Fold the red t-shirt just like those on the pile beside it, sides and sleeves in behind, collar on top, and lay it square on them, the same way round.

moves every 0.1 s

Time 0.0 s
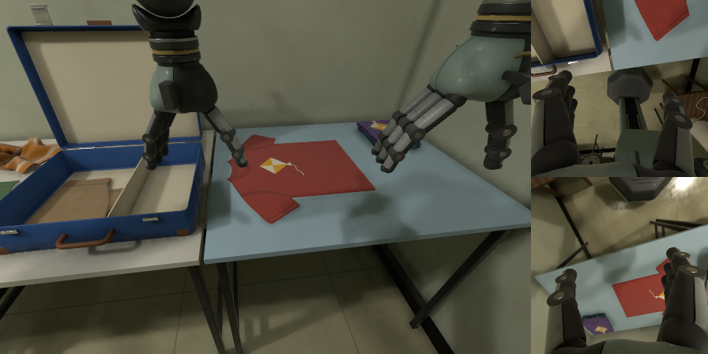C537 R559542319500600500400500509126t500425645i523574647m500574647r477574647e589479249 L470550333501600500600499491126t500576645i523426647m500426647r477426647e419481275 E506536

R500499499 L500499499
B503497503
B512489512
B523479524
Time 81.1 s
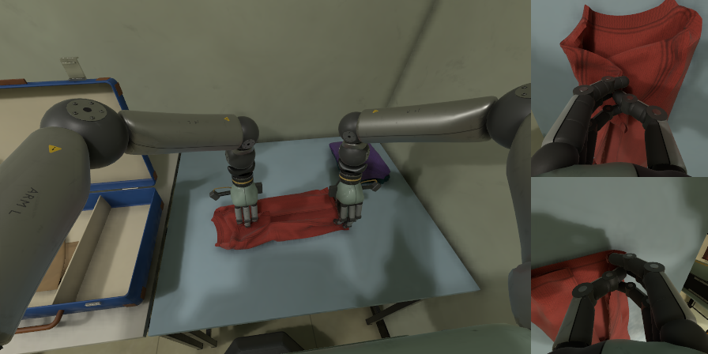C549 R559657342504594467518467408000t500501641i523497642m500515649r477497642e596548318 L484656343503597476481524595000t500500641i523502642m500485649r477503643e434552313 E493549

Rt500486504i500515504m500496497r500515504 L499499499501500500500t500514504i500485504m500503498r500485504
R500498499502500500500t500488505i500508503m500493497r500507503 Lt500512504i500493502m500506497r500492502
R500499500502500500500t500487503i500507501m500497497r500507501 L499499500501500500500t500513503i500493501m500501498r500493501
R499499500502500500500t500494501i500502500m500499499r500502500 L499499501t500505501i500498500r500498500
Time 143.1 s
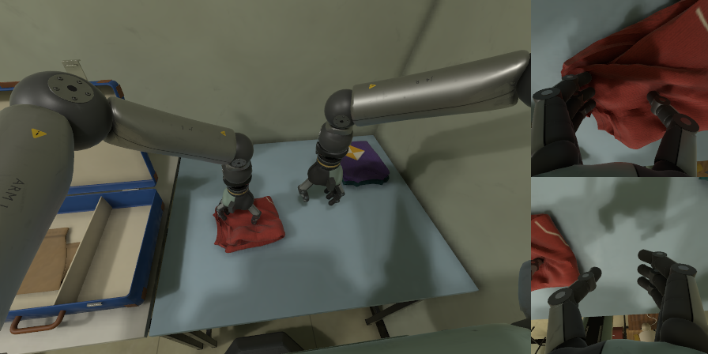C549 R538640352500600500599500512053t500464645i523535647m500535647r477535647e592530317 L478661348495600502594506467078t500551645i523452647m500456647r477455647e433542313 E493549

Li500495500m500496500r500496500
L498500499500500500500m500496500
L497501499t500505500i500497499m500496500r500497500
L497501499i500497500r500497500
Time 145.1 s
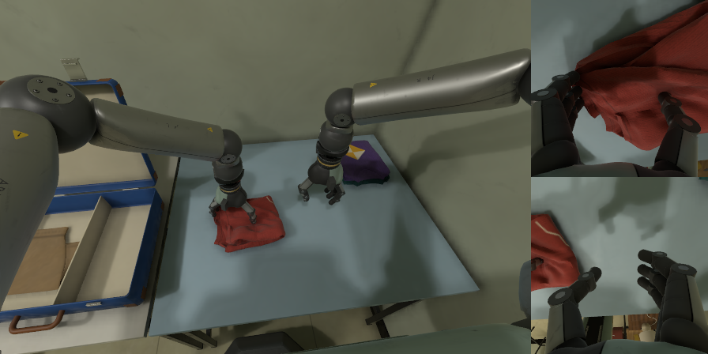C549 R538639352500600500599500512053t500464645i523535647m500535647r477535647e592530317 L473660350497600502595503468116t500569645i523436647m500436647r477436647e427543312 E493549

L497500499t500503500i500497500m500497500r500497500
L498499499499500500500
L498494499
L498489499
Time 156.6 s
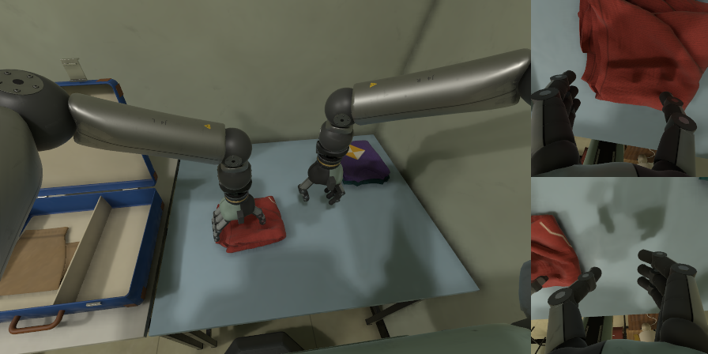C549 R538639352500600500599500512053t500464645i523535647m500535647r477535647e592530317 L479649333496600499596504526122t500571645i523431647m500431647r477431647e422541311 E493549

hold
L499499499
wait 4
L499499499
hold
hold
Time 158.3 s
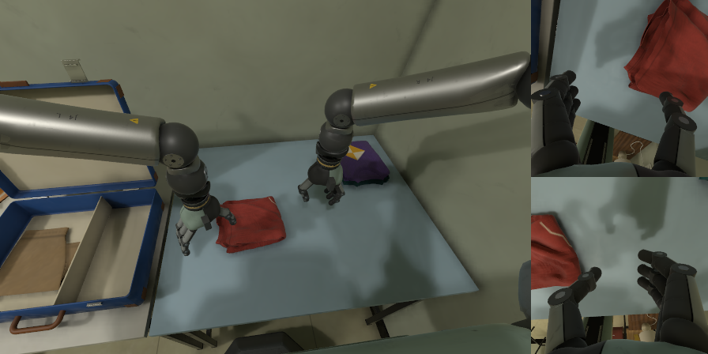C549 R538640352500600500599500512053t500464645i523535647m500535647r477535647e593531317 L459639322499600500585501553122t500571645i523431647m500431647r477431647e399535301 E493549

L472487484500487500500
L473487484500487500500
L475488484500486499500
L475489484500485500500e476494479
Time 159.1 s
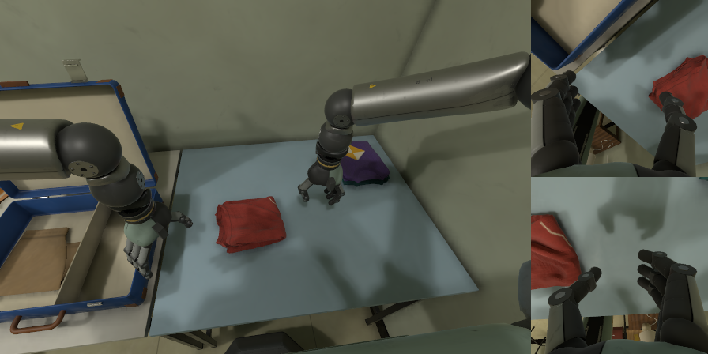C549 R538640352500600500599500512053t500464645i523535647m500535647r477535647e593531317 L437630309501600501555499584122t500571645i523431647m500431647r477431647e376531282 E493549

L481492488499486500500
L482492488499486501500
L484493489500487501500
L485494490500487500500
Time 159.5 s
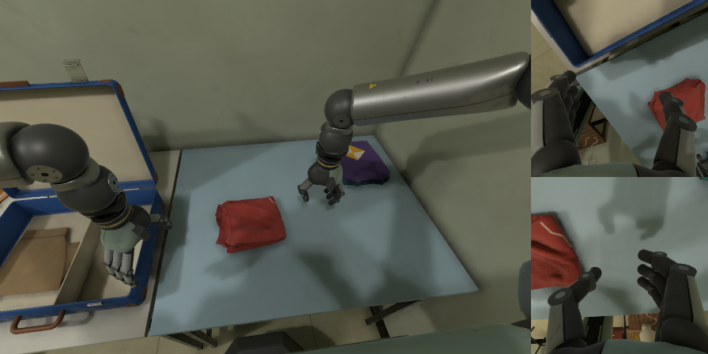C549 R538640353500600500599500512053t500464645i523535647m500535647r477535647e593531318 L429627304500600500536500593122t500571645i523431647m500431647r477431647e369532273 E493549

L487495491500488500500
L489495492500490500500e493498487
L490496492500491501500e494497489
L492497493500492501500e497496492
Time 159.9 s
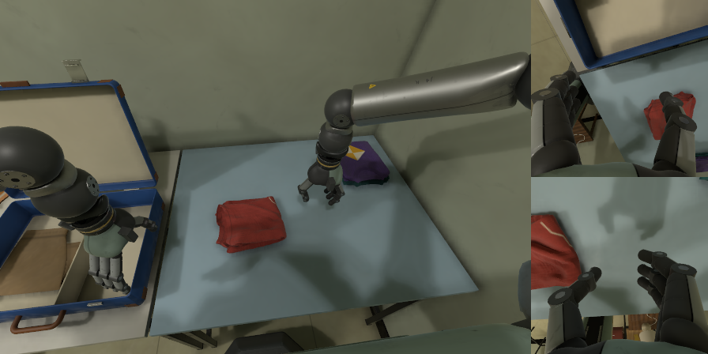C549 R538640353500600500599500512053t500464645i523535647m500535647r477535647e593531318 L424626301500600500521500598122t500571645i523431647m500431647r477431647e365532266 E493549

L496498496500495500500
hold
hold
hold
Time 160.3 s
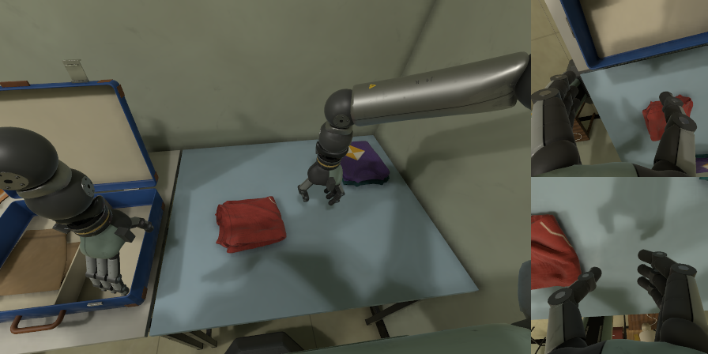C549 R538640353500600500599500512053t500464645i523535647m500535647r477535647e593531318 L423625301500600500518500598122t500571645i523431647m500431647r477431647e364531264 E493549

hold
L501499499
hold
L501499499
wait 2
R493499498i500499500r500499500
R485500497500499501500t500501500m500499500
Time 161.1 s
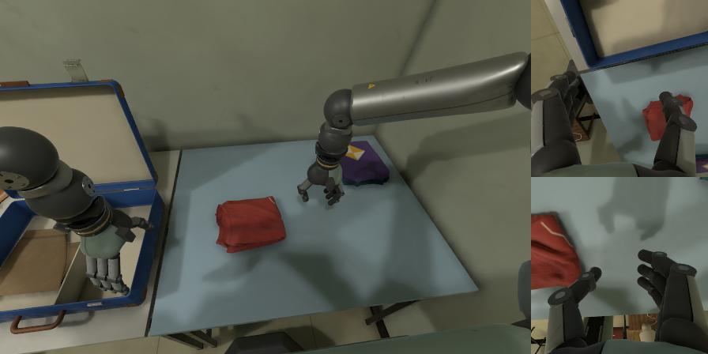C549 R536640352500600500599500512053t500464645i523535647m500535647r477535647e592531318 L424625301500600500518500598122t500571645i523431647m500431647r477431647e364531264 E493549

R481500497
R479501496500499501500t500502500i500498500m500498500r500498500
R479501496500499501500t500504499r500498499
R478502497500499501500t500502500r500498500
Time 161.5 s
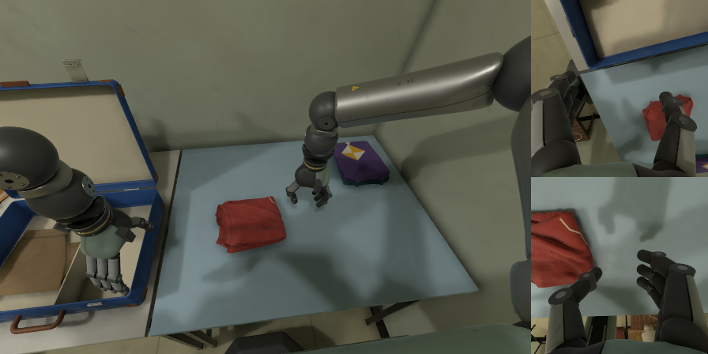C549 R527641351499600500599501514050t500465645i523533647m500533647r477533647e586532321 L424625301500600500518500598122t500571645i523431647m500431647r477431647e364531264 E493549

R479503497500499501500t500503500i500498500m500498500r500498500
R479504496500498501500t500501500
R479505496500498502500t500503500
R480506497t500506499i500496499m500496499r500497499
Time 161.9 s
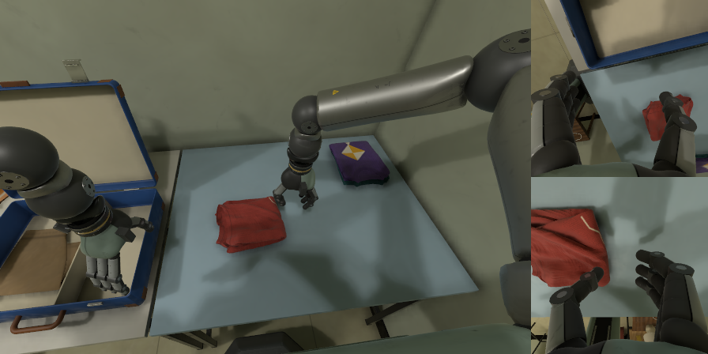C549 R518643350497600499599503516047t500467645i523532647m500532647r477532647e580534323 L424625301500600500518500598122t500571645i523431647m500431647r477431647e364531264 E493549

R482507497500499501500t500501500i500499500m500499500r500499500
R483507497500499502500t500504499i500497499m500497499r500497499
R485507497500499502500t500500501i500499500m500499500r500499500
R488508497500498502500t500501500
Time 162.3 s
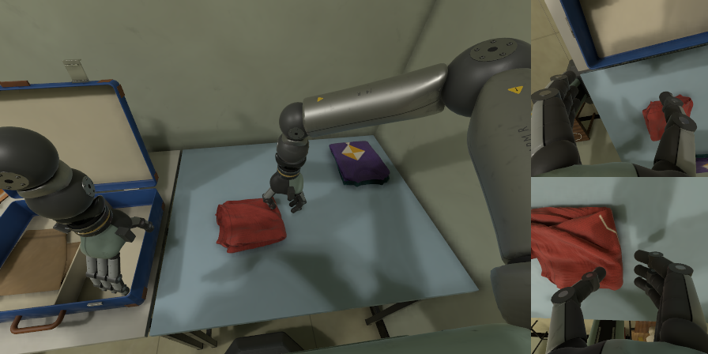C549 R510646349495600499598505517041t500471645i523529646m500529646r477529646e574537325 L424625301500600500518500598122t500571645i523431647m500431647r477431647e364531264 E493549

R490508498t500505499i500497500m500497500r500498500
R493509498500499501500t500501500m500498500
R496509498500499501500t500502500i500499500m500499500r500499500
R498509499500498502500t500505499i500498500m500498500r500497500
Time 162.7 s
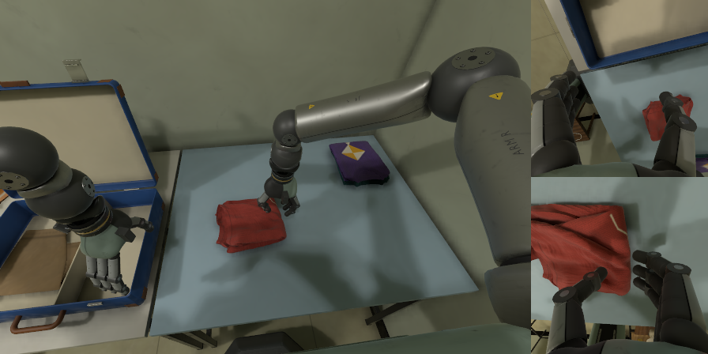C549 R506650348493600498598507520037t500472645i523527646m500527646r477528646e572540326 L424625301500600500518500598122t500571645i523431647m500431647r477431647e364531264 E493549

R500510499t500499500i500501500m500501500r500501500
R501511499i500499500m500499500r500499500
R501511499
R501512499
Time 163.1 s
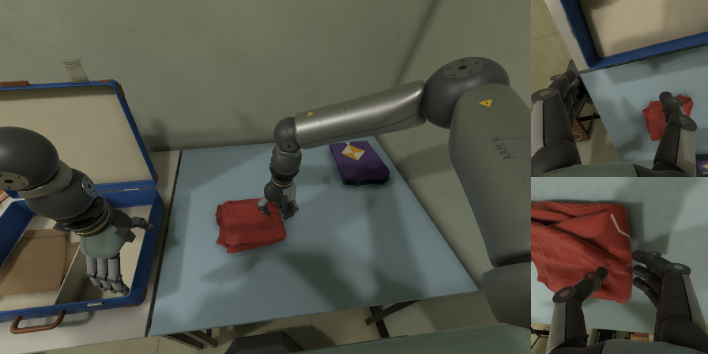C549 R506655348492600498597508521036t500473644i523527646m500527646r477527646e571544327 L424625301500600500518500598122t500571645i523431647m500431647r477431647e364531264 E493549

R501513499
R501512499
R501511499
R501510499
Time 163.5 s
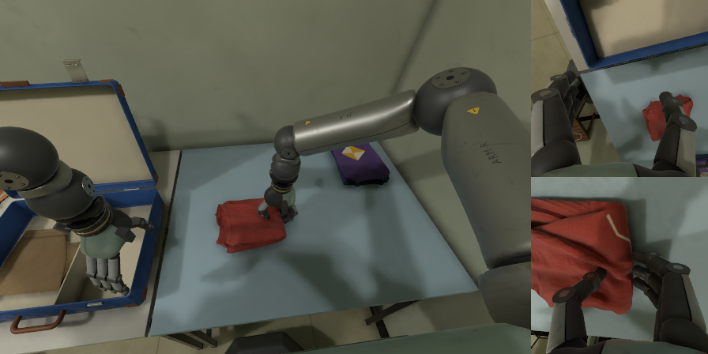C549 R506661348492600498597508521037t500472644i523526646m500526646r477527646e570547327 L424625301500600500518500598122t500571645i523431647m500431647r477431647e364531264 E493549

R501506499t500503500i500498500m500498500r500499500
Rt500505499r500498500e495499500
Rt500505499i500498500m500498500 Le502499502
Ri500498500m500498500r500498500
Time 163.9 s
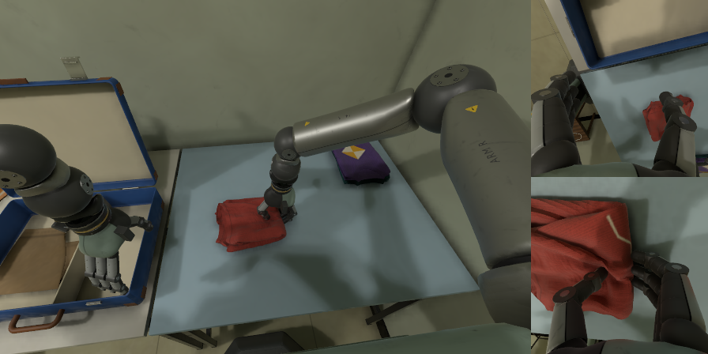C549 R506661348492600498597509521033t500474644i523525646m500525646r477525646e569546327 L424624301500600500518500598122t500571645i523431647m500431647r477431647e365531264 E493549

Rt500502500i500499500m500499500
hold
Rt500500501
Rr500501500
Rt500499501
hold
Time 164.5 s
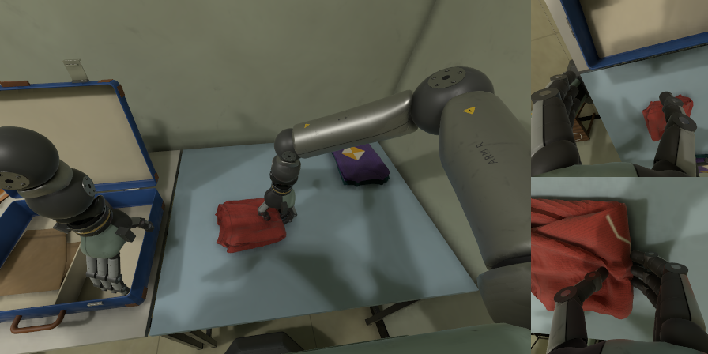C549 R506662348491600498597509521031t500475644i523524646m500524646r477525646e569547327 L424625301500600500518500598122t500571645i523431647m500431647r477431647e365531264 E493549

Rt500501500
R501501499t500502500i500499500r500499500
Rt500503500m500499500r500498500
R500501499t500507498i500496499m500496499r500496499
Rt500513496i500493498m500493498r500493498
R501501499t500518494i500490498m500490498r500490498
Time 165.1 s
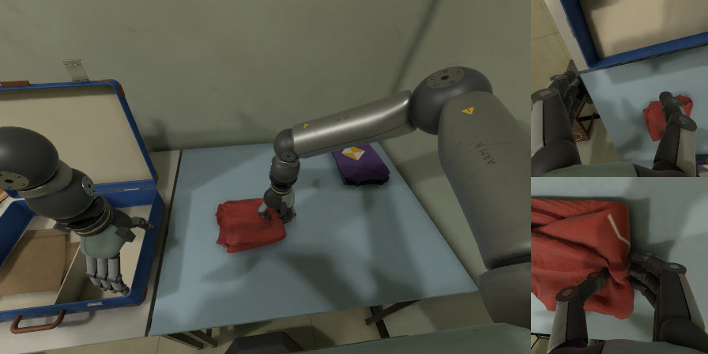C549 R505662348492600498597509521020t500482642i523519645m500520645r477520645e569547327 L424625301500600500518500598122t500571645i523431647m500431647r477431647e365531264 E493549

R501500499t500518494i500491498m500491498r500490498
R500500499t500513495i500492498m500492498r500492498
Rt500507498i500494499m500494499r500495499
R500499499t500500501i500497500m500497500r500498500
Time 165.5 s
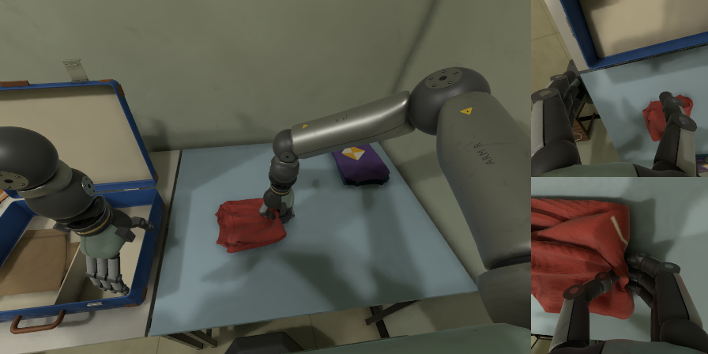C549 R505663348492600498597508521003t500493639i523512644m500514644r477512643e568547327 L424625301500600500518500598122t500571645i523431647m500431647r477431647e365531264 E493549

Rt500497503i500500501m500498501r500500502
Rt500496503m500499501r500501502
R500500499t500498502i500500501
R499500499m500498500r500499500
Rt500501501i500498501
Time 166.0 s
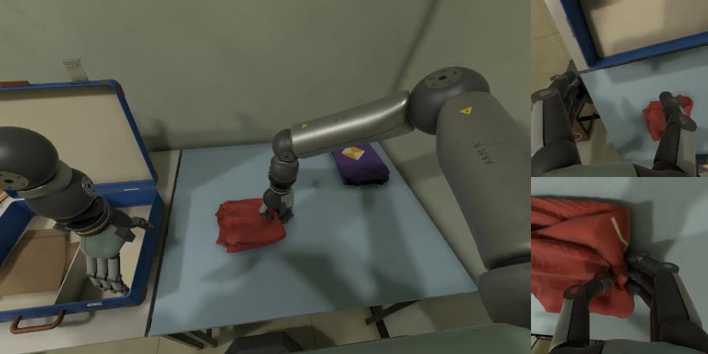C549 R505662348492600498597508521006t500490642i523513645m500514646r477514646e568547327 L424625301500600500518500598122t500571645i523431647m500431647r477431647e364531264 E493549

Rt500504499i500496499m500496499r500496499
R500500499t500506498i500495499m500495499r500495499
R499500499t500509496i500494498m500493498r500494498
Rt500510496i500493498m500492498r500494498
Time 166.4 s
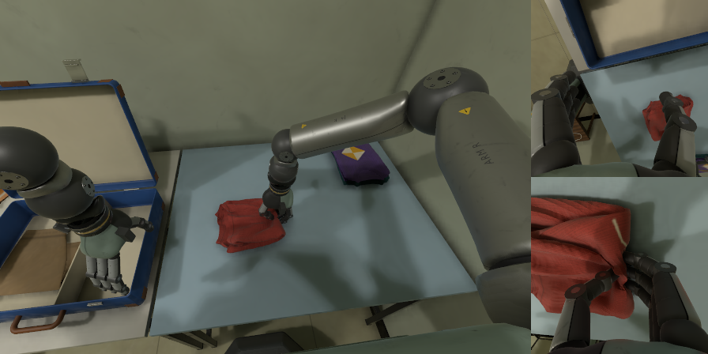C549 R504663348492600498597508521002t500492642i523510645m500512646r477510645e568547327 L424625301500600500518500598122t500571645i523431647m500431647r477431647e364531264 E493549

Rt500512494i500493497m500490496r500493497
R500500499t500513493i500492497m500489496r500493498
Rt500514493i500492497m500487496r500493498
R499500499t500515492m500487495
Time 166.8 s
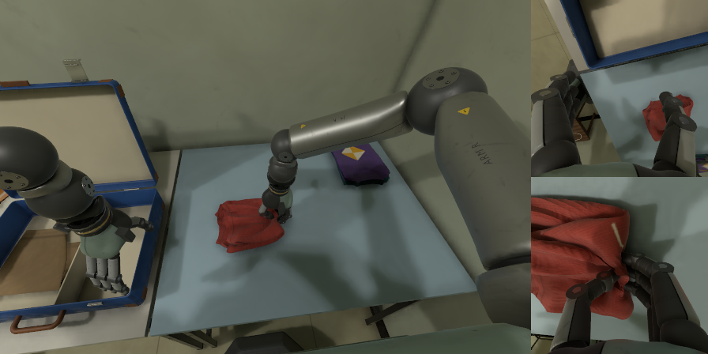C549 R504663348492600498597508521001t500494641i523506644m500513646r477506644e567547328 L424625301500600500518500598122t500571645i523431647m500431647r477431647e364531264 E493549

Ri500493497r500494498
Rm500486495
Ri500493497
Rt500515492
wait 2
R501496499500500499500
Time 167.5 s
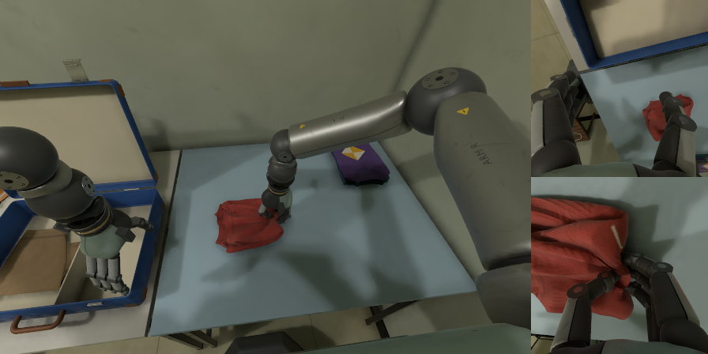C549 R504663348492600498597508521001t500495641i523506644m500513647r477504643e567547328 L424625301500600500518500598122t500571645i523431647m500431647r477431647e364531264 E493549

R500493499
R499491499500500499500i500493497
R500490499501500498500m500485494r500496498
R499489499
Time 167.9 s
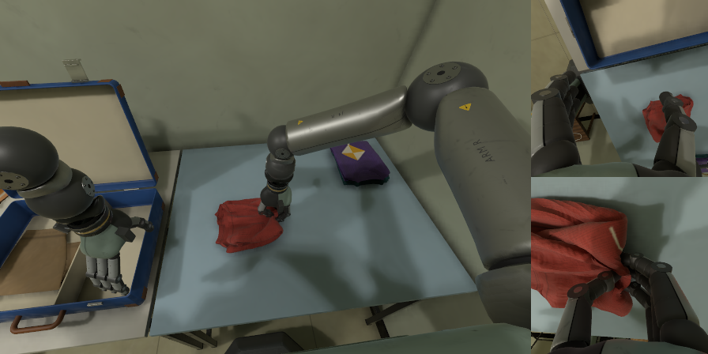C549 R503659348494600499598506521001t500495641i523504644m500514647r477503643e566545327 L424625301500600500518500598122t500571645i523431647m500431647r477431647e364531264 E493549

R499488499500500499500
R500488499500500498500
R500488499
R499488499500500498500
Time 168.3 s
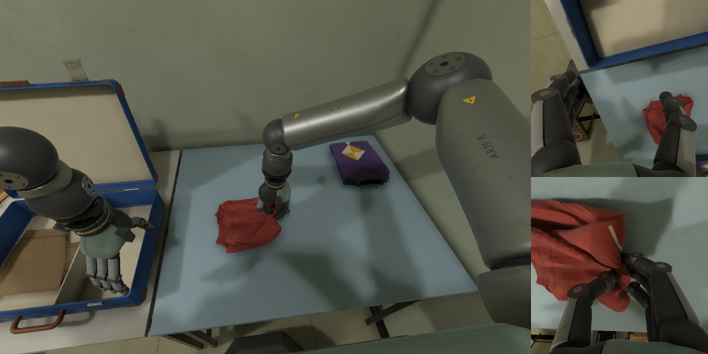C549 R503654348497600499598504521001t500495641i523504644m500514647r477502643e565541327 L424625301500600500518500598122t500571645i523431647m500431647r477431647e365531264 E493549

R499488499
R499488499501500499500
R500489499501500498500
R500490499
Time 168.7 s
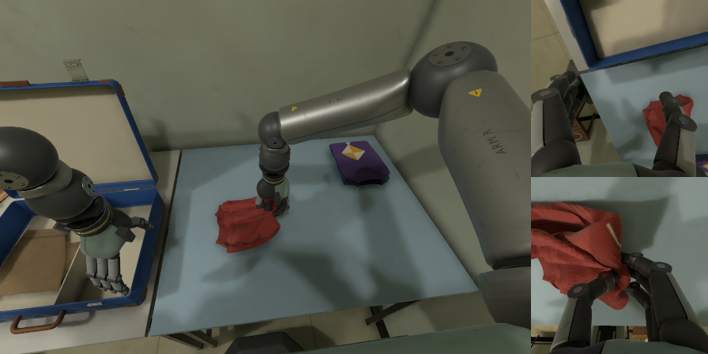C549 R502649348499600500598501521001t500495641i523504644m500514647r477502643e563538327 L424625301500600500518500598122t500571645i523431647m500431647r477431647e364531264 E493549

R499492499
hold
R501498500
hold
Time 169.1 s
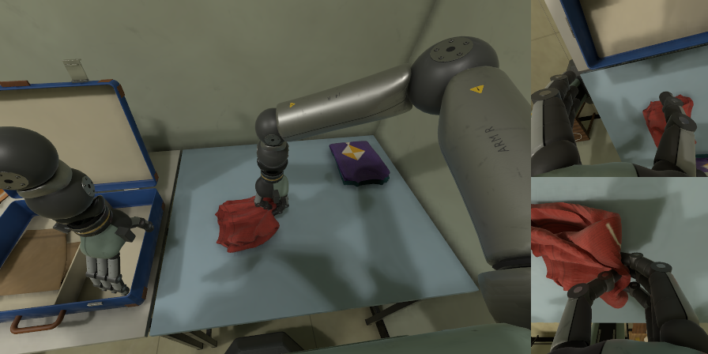C549 R502648348500600500598500521001t500495641i523504644m500514647r477502643e563537327 L424625301500600500518500598122t500571645i523431647m500431647r477431647e365531264 E493549

hold
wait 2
R502500499
R503500499
hold
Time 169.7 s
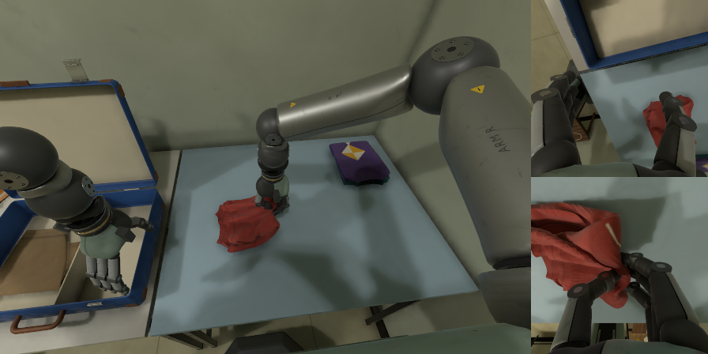C549 R502648348500600500598500521001t500495641i523504644m500514647r477502642e563537327 L424625301500600500518500598122t500571645i523431647m500431647r477431647e365531264 E493549

hold
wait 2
R501494499
R501490499500501500500
R501488499
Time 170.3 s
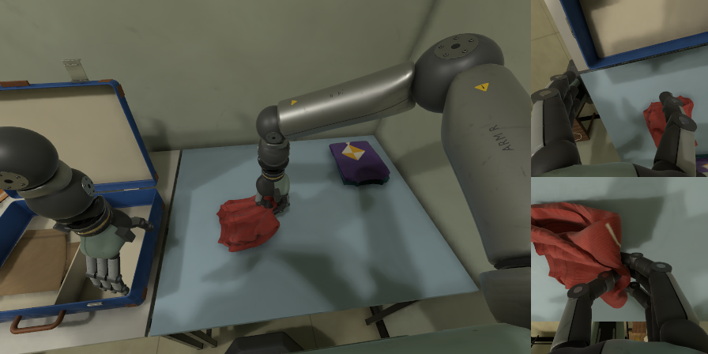C549 R503646348500600500598500520001t500495641i523504644m500514647r477502642e564536326 L424625301500600500518500598122t500571645i523431647m500431647r477431647e365531264 E493549

R501488499
R500488499
R500487499
R501486499
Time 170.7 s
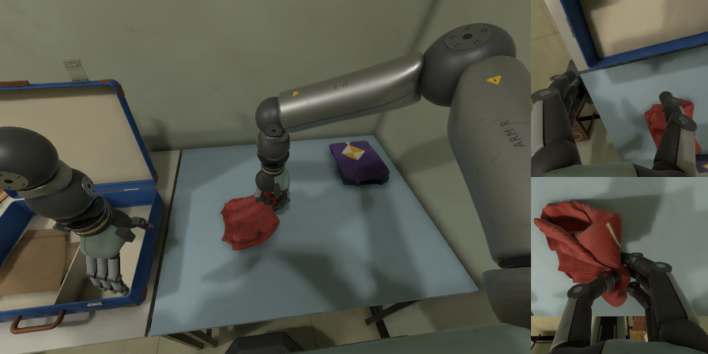C549 R502640348500600500598500520001t500495641i523504644m500514647r477502642e564533326 L424625301500600500518500598122t500571645i523431647m500431647r477431647e365531264 E493549

R501486499
R501486499500501500500
R501486500
R501486500
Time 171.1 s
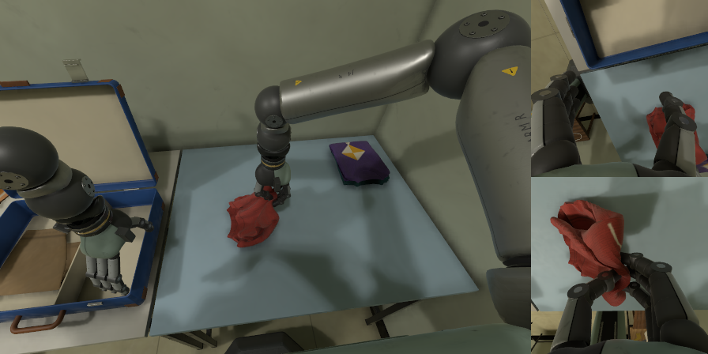C549 R502634348500600500598500519001t500495641i523504644m500514647r477502642e565529325 L424625301500600500518500598122t500571645i523431647m500431647r477431647e365531264 E493549

R501486499
R501485499
R501485499500501500500
R501485499
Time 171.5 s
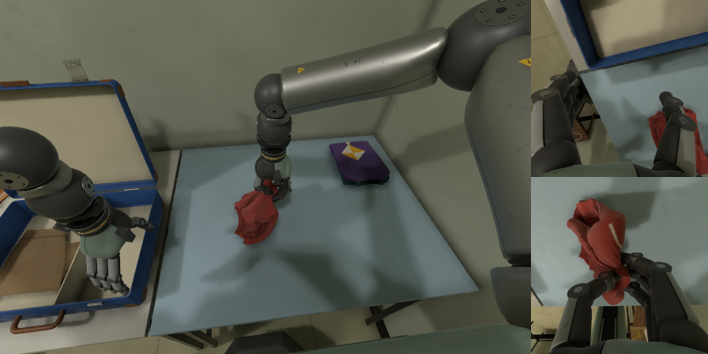C549 R502628348500600500598500519001t500495641i523504644m500514647r477502642e566526324 L424625301500600500518500598122t500571645i523431647m500431647r477431647e365531264 E493549

R501484499m500484494
R501485500500501500500
R501486500
R502484500500502500500
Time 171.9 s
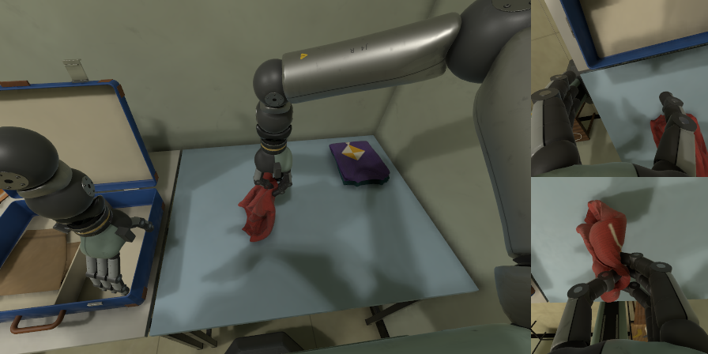C549 R502622348500600500598500518001t500495641i523504644m500514647r477501642e567522322 L424625301500600500518500598122t500571645i523431647m500431647r477431647e365531264 E493549

R504483500500503500500
R506484500500503500500
R508483500500504500500
R509483501500504500500
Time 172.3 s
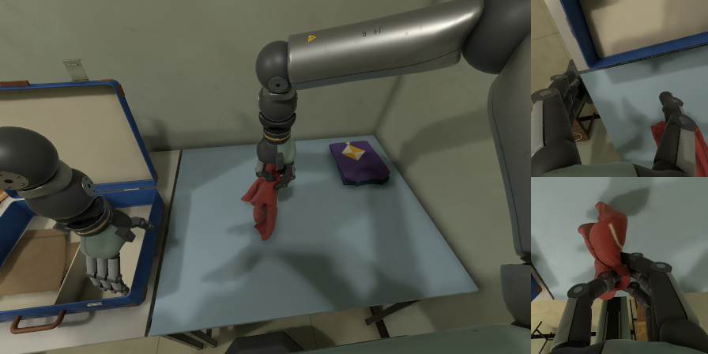C549 R505615348500600500599500513001t500495641i523504644m500514647r477501642e569519321 L424625301500600500518500598122t500571645i523431647m500431647r477431647e365531264 E493549

R510483502500503500500
R511484502500503500500e506487493
R512486501500504500500e505484491
R512487501500504500500e506488493
